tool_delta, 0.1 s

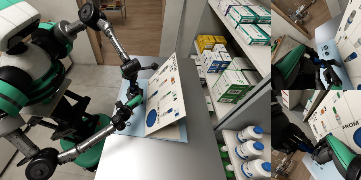R -31 540 469, -19 7 98, 98 -1 19, 9, tips 15 30 124, 16 63 126, 7 44 65, -10 40 57, -21 40 52. L -31 504 475, 0 100 0, 17 0 -99, 20, tips 16 -29 124, 24 -63 125, 6 -65 126, -10 -40 59, -21 -39 53. Base. Camera 704, -3 77 64, 100 3 0

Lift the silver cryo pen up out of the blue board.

R500500499500500500491t503530487i505469486m500500498r500501499l500500499 L499499503500500540485t501473490i498512496m500516493r500499499l500500499 B500500500
